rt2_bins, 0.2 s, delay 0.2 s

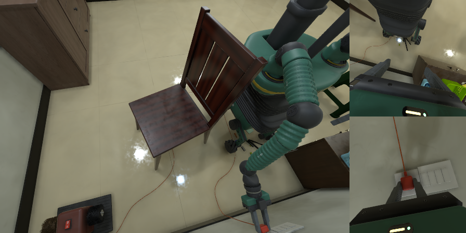R 671 -502 555, 93 -6 -37, 6 100 0, 35. L 368 101 698, -1 0 -100, 0 100 0, 110. Base. Camera 410 -868 1329, -43 19 -89, 31 95 5

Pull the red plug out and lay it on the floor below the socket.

0 118 128 123 133 139 119 255 128 128 128 128 128 128 0 128 128 128
